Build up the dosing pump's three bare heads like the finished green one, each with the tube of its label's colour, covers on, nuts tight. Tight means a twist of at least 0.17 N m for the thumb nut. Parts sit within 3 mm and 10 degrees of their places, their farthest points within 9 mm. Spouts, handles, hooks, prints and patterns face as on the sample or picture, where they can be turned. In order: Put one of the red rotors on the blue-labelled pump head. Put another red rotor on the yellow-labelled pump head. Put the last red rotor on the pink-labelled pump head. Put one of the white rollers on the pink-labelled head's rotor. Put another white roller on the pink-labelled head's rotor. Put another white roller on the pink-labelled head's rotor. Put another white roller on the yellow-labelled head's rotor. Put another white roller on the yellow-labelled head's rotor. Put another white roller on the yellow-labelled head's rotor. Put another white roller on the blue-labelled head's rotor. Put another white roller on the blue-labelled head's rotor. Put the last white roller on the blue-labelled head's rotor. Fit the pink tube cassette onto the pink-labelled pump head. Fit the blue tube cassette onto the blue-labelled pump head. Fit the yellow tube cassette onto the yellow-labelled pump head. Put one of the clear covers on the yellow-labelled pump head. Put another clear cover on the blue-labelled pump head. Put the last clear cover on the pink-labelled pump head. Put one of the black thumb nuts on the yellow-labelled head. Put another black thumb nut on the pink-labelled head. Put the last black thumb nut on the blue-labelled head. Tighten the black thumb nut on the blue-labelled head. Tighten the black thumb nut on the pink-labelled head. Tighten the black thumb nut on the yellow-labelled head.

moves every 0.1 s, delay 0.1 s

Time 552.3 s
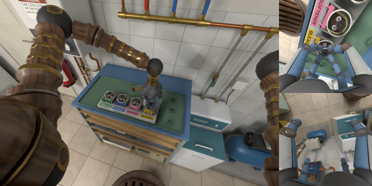C548 R706611289500600500475500597195t500390679i609500679m500609679r391500679e609552323 L519652365500600500416500555031t500525679i525500679m500475678r475500678e425535367

hold
hold
L499499500500506500500t500496500i495500500m500504500r504500500
L499499500500513500500
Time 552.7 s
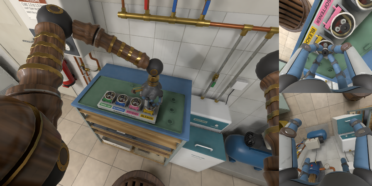C548 R706611289500600500475500597195t500390679i609500679m500609679r391500679e609552323 L519652365500600500413500549031t500525679i525500679m500475678r475500678e425535367

L499499499500527499500t500496500i495500500m500504500r505500500
L499499499500541499500t500496500i500501500m500505500r505500500
L498500499500547500500t500496500m500499500r505500500
L499500499500548500500t500496501m500499500r505500500
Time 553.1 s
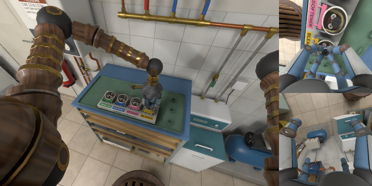C548 R706611289500600500475500597195t500390679i609500679m500609679r391500679e609552323 L519652365500600500438500579023t500520679i521499679m500478679r479500679e424536367

L499500499500548500500t500500499i498500499m501502499r502500499
L498500499500548500500t500494496i489500495m501512495r511499494
L498500498500548500500t500488492i480500489m500522489r520499488
L498499499501548500500t500483490i475500485m500527484r527498483
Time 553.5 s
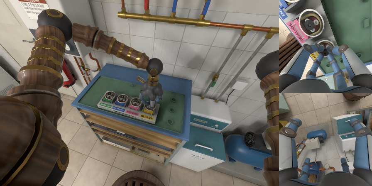C548 R706611288500600500475500597195t500390679i609500679m500609679r391500679e609552323 L519652365500600500506500600020t500519678i520500678m500479679r481501679e423538367

L498499499501548500500r527498483
L498499499500548500500
L498499499500548500500
L498499500500548500500m500524485
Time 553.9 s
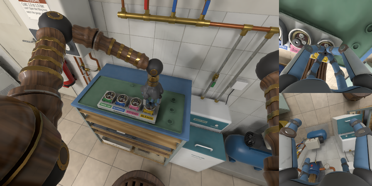C548 R706611288500600500475500597195t500390679i609500679m500609679r391500679e609552323 L519652365500600500571500571017t500518678i518501678m499481678r482501679e423540368

L498499500500548500500
L498499500501548500500
L498499500501548500500
L498499500500548500500
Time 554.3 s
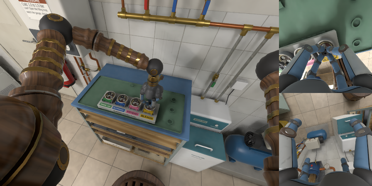C548 R706611288500600500475500597195t500390679i609500679m500609679r391500679e609552323 L519652365500600500600500506017t500518678i518501678m499481678r482501679e422542368

L498499500500548500500
L497499500500548500500
L497499500500548500500
L498499501500548500500
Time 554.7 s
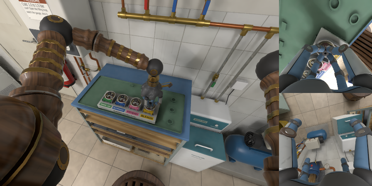C548 R706611289500600500475500597195t500390679i609500679m500609679r391500679e609552323 L519652365500600500578500438017t500518678i519501678m500481678r482501679e422543368

L498499501501548500500
L498499501501547500500
L498499501500547500500
L498499501500548500500i477499486m498524486r526498483
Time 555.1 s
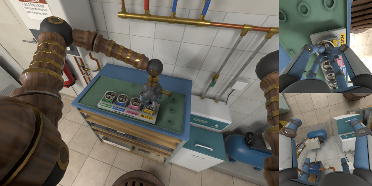C548 R706611289500600500475500597195t500390679i609500679m500609679r391500679e609552323 L519652365500600500517500401017t500518678i519501678m500481678r482501679e421544368

L498499501500548500500
L498499501500548500500
L499499501501548500500
L499499501501548500500
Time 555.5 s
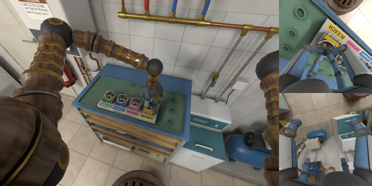C548 R706611289500600500475500597195t500390679i609500679m500609679r391500679e609552323 L519652365500600500447500415017t500518678i519501678m500481678r482501678e421545368

L499499501500547500500
L499499501500543500500
L499499500500526500500
hold
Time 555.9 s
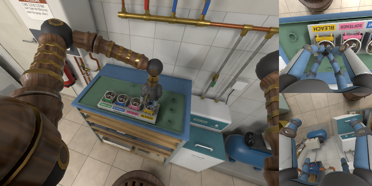C548 R706611289500600500475500597195t500390679i609500679m500609679r391500679e609552323 L519652365500600500405500469017t500518678i519501678m500481678r482501678e421546368

hold
Lt499486492i481500489m497521488r522499486
L499499500501497500500t500493496i490500495m499510495r511499494
L499499500501493500500t500501500i499500500m500501500r501500500
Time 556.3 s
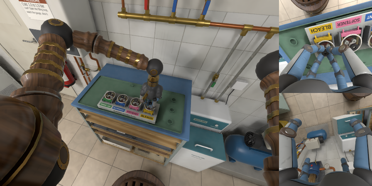C548 R706611289500600500475500597195t500390679i609500679m500609679r391500679e609552323 L519652365500600500403500476017t500518678i519501678m500481678r482501678e421546368

L499499500500485500500i501500500m500499500r499500500
L499499500500476499500t500501500i501499500m499498500r498500500
L499500500500466499500t500501499i501499499m499498499r498500499
L499499499500458500500t500503499i502499499m499497499r497500499
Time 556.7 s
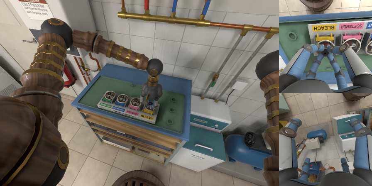C548 R706611289500600500475500597195t500390679i609500679m500609679r391500679e609552323 L519652365500600500411500455021t500520678i521502679m501479679r480501679e421545368

L499499499500454500500t500504500i503499499m499496500r496500500
L499499499500453500500i503498499m500497500
L499500499500453500500t500501500i502499500
L499499499500453500500t500501500r498500500
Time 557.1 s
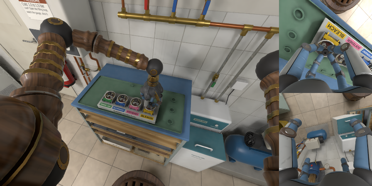C548 R706611289500600500475500597195t500390679i609500679m500609679r391500679e609552323 L519652365500600500458500409029t500524678i524501678m500475678r477501678e421545368

L499499499500454499500i500500501
L499499499500454499500t500501501
L499500499500454500500t500501501i500499501
L499500499500453500500r499499500
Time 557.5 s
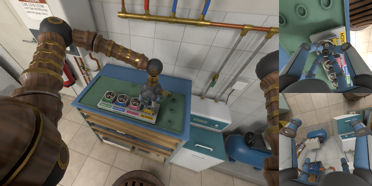C548 R706611289500600500475500597195t500390679i609500679m500609679r391500679e609552323 L519652365500600500527500404030t500525678i525501678m500475678r475501678e421544368

L499499499500453500500
L498499499500454500500m500499501
L499499499500454500500
L499500499500454500500
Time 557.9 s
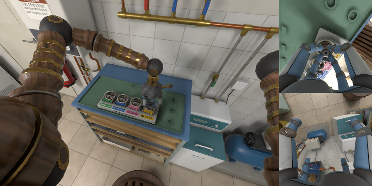C548 R706611289500600500475500597195t500390679i609500679m500609679r391500679e609552323 L519652365500600500583500444031t500525679i526500679m500475678r474500678e422543368

L499500499500454500500
L499499499500453500500
L499499499501453500500
L499499499501454500500
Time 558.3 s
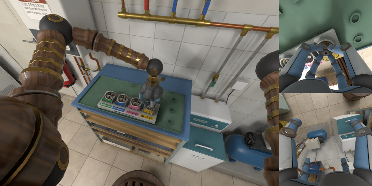C548 R706611289500600500475500597195t500390679i609500679m500609679r391500679e609552323 L519652365500600500599500511032t500525679i526500679m500474679r474500678e422542368

L499499499500454499500
L499499500500454499500
L499500500500454500500
L499499499500453500500
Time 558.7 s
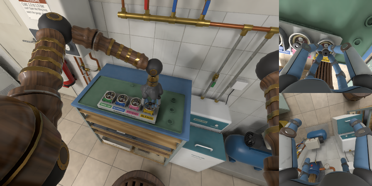C548 R706611289500600500475500597195t500390679i609500679m500609679r391500679e609552323 L519652365500600500569500573032t500525679i526500679m500474679r474500678e422540368

L499499499500453500500
L499499499500454500500
L499500499500454500500
L499500499500453500500
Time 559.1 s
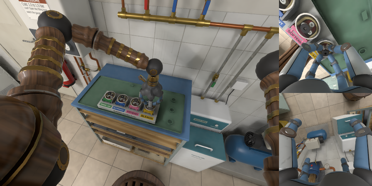C548 R706611289500600500475500597195t500390679i609500679m500609679r391500679e609552323 L519652365500600500505500600032t500525679i526500679m500474679r474500678e423539367

L499499499500453500500
L499499499500454500500
L499499499500454500500
L499499499500458500500
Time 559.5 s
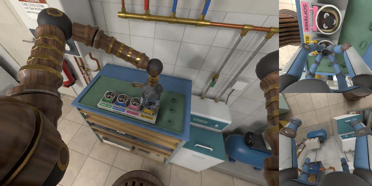C548 R706611289500600500475500597195t500390679i609500679m500609679r391500679e609552323 L519652365500600500439500579032t500525679i526500679m500474679r474500678e424537367

L499499499500475500500
hold
L499500500
hold
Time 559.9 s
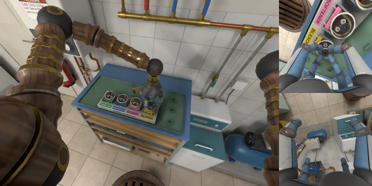C548 R706611289500600500475500597195t500390679i609500679m500609679r391500679e609552323 L519652365500600500413500549032t500525679i526500679m500474679r474500678e425536367

Lt500497500i496500500m500504500r503500501
L499499499500506499500t500495500i495500500m500506500r504500501
L499499499500515500500t500495500i494500500r505500500
L499500499500529500500t500495500i494500500m500506500r506500500
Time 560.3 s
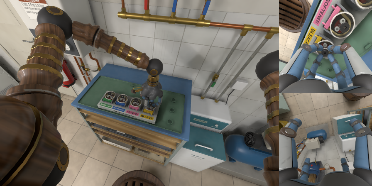C548 R706611289500600500475500597195t500390679i609500679m500609679r391500679e609552323 L519652365500600500415500552027t500523679i523500679m500476679r476500679e424536367

L499500499500541500500t500495500i499500499m500501499r506500499
L498500499500547500500t500500499r503500500
L498500499500548500500t500494496i489501494m501511494r509500494
L499500499500548500500t500487492i479501489m501522488r519500488
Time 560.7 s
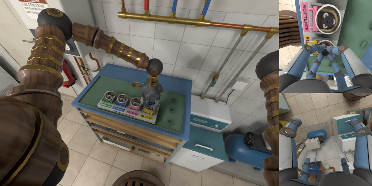C548 R706611289500600500475500597195t500390679i609500679m500609679r391500679e609552323 L519652365500600500455500589022t500519680i521499679m499478680r480500680e424538367

L499500499500548500500t500482490i472501484m501529483r527500483
L498499499500548500500i473500484r526500484
L498499499500548500500t500483490m501526484
L498499500500548500500i475498485
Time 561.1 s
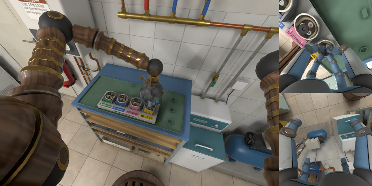C548 R706611288500600500475500597195t500390679i609500679m500609679r391500679e609552323 L519652365500600500526500597018t500518678i519501678m500481678r481499678e423540368

L498499500500548499500
L498499500500548499500
L498499500501548500500
L498499500501548500500
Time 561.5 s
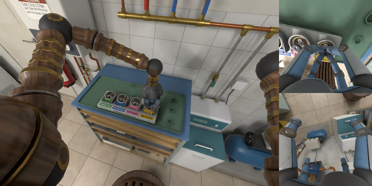C548 R706611289500600500475500597195t500390679i609500679m500609679r391500679e609552323 L519652365500600500584500555018t500518678i519501678m500481678r481499678e422541368

L498499500500548500500
L498499500500548500500i475498485m499525485r525501484
L498499500500548500500
L498499500500548500500
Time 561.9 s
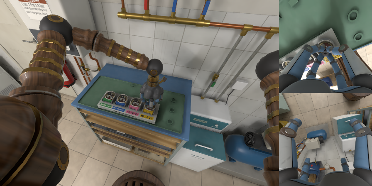C548 R706611289500600500475500597195t500390679i609500679m500609679r391500679e609552323 L519652365500600500599500485018t500518678i519500678m500481678r481500678e422542368

L498499500500548500500
L498499500500548500500
L498499500500548500500
L498499500500548500500
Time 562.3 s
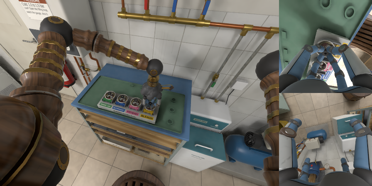C548 R706611289500600500475500597195t500390679i609500679m500609679r391500679e609552323 L519653365500600500564500423018t500518678i519500678m499481678r481500678e421544368

L498499500501548500500
L498499501501548500500
L498499501500547500500
L498499501500547500500i475497485r525501484
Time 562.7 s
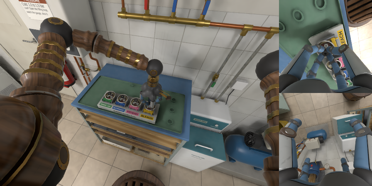C548 R706611289500600500475500597195t500390679i609500679m500609679r391500679e609552323 L519653365500600500496500400018t500518678i519500678m500481678r481500678e421545368

L498499501500548500500
L498499500501548500500
L499499500501548500500
L499499501500548500500
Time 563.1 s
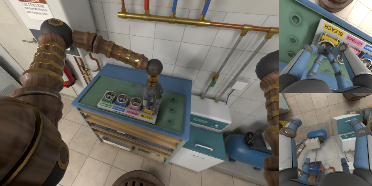C548 R706611289500600500475500597195t500390679i609500679m500609679r391500679e609552323 L519653365500600500431500427018t500518678i519500678m500481678r482500678e420545368

L499499501500541500500
L499499500501523500500
hold
L499499500500501500500
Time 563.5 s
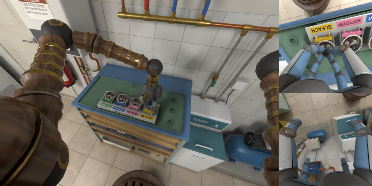C548 R706611289500600500475500597195t500390679i609500679m500609679r391500679e609552323 L519653365500600500403500475018t500518678i519500678m500481678r482500678e420546368

L499499500500500500500
hold
L499499500501499500500t500489494i483498491m499517491r517501491
L499499500501496500500t500497499i496499498m500504498r504500498
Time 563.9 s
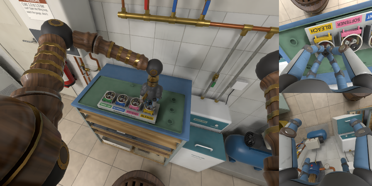C548 R706611289500600500475500597195t500390679i609500679m500609679r391500679e609552323 L519653365500600500403500477018t500518678i519500678m500481678r482500678e421546368

L499499500500491500500t500501500i501500500m500499500r499500500
L499499500500483500500t500501500i501500500m500499500r499500500
L499499500500474500500t500502499i501499499m499499499r498501499
L499499499500464500500t500502499i501499499m499498499r497501499
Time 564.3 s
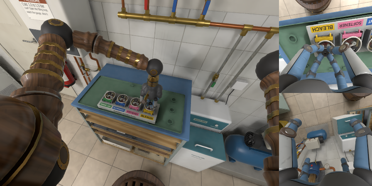C548 R706611289500600500475500597195t500390679i609500679m500609679r391500679e609552323 L519652365500600500407500463021t500520679i521501679m501479679r480499678e421546368

L499499499500456500500t500505500i504499499m499496500r495500500
L499500499501454500500i504499500r496500501
L499500499501454500500m500497501r497500501
L499499499500453499500
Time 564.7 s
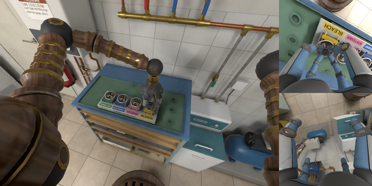C548 R706611289500600500475500597195t500390679i609500679m500609679r391500679e609552323 L519652365500600500445500416029t500524678i525500678m500476679r476500678e421545368

L499499499500453499500
L499499499500454500500
L499499499500454500500
L499499500500453500500
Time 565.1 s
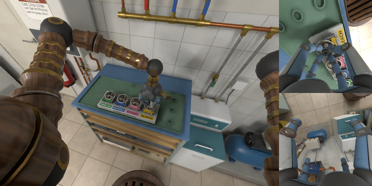C548 R706611289500600500475500597195t500390679i609500679m500609679r391500679e609552323 L519652365500600500512500401031t500525679i526499679m500475679r475500678e421544368

L498500499500453500500
L499500499500454499500
L499499499500454499500
L498499499500453500500
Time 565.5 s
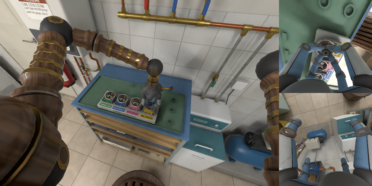C548 R706611289500600500475500597195t500390679i609500679m500609679r391500679e609552323 L519652365500600500574500433031t500525679i526499679m500475679r475500678e421543368

L499500499500453500500
L499500499500454500500
L499499499500454500500
L499499499500454500500
